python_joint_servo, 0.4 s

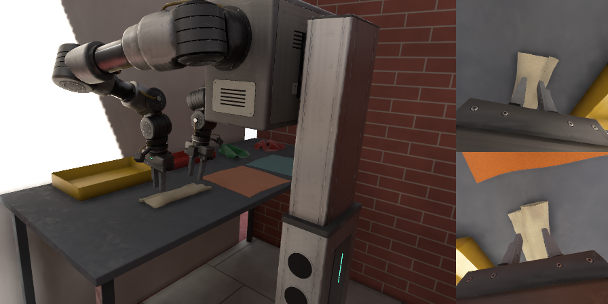R joints 81 14 -116 109 -59 -22 91, 422 -85 62, 8 11 -99, -100 0 -8, 40. L joints 80 15 -113 109 -62 -22 90, 423 83 63, 8 -11 -99, 100 0 8, 22. Torso joints 805. Base. Camera -392 718 448, 62 -75 -25, -76 -64 4
right.servo_j([1.421, 0.250, -2.026, 1.905, -1.033, -0.381, 1.585])
right.gripper.move(0.040)
left.servo_j([1.395, 0.255, -1.981, 1.897, -1.078, -0.390, 1.572])
left.gripper.move(0.022)
torso.move(0.805)
base.move(0.000, 0.000, 0.000)

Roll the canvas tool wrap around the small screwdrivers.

right.servo_j([1.400, 0.232, -2.059, 1.863, -1.103, -0.308, 1.597])
right.gripper.move(0.060)
left.servo_j([1.375, 0.249, -2.012, 1.848, -1.139, -0.312, 1.570])
left.gripper.move(0.062)
